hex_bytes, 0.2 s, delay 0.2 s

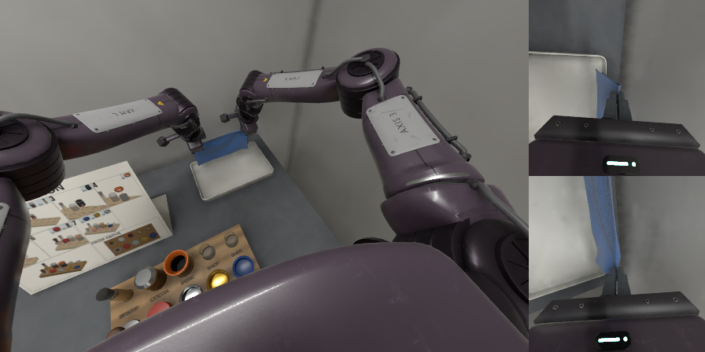R -92 508 613, -23 87 44, -40 -50 77, 2. L -276 508 517, -22 87 45, -40 -50 77, 2. Base. Camera 657, 0 81 58, 100 0 0

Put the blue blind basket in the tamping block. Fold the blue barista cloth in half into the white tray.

7FB7F8804800800800FB3800800800800800800FB7800800800
